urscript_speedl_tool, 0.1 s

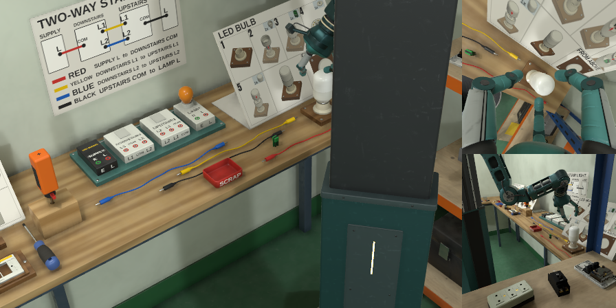R 170 1049 1764, -16 90 42, 75 -17 64, 62, tips 0 -39 153, 34 20 152, -34 20 152. Base. Camera 1240, -4 61 79, 100 6 0

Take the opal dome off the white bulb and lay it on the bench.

speedl(in_tool([-0.041, 0.081, 0.093, -0.25, 0.17, -0.09]), a=5)
rq_move(132)
set_thumb([0.000, -0.056, 0.000])
set_index([0.047, 0.034, 0.000])
set_middle([-0.047, 0.034, 0.000])
set_base([0.000, 0.000, 0.00])
